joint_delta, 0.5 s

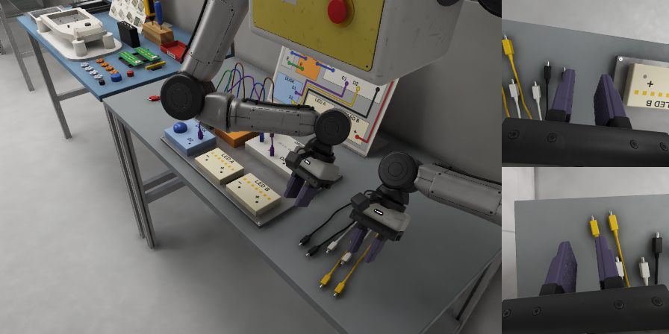R joints 10 41 -98 123 43 -85 82, -48 -160 98, -61 -9 -78, -15 99 0, 25. L joints -33 12 -58 120 4 -109 57, -61 15 126, -51 2 -86, 4 100 0, 26. Torso joints 607. Base. Camera -531 -426 714, 48 62 -62, 78 -62 -1

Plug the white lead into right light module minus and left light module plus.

R555453555337727495358500 L608487579433737440549500 B500500500
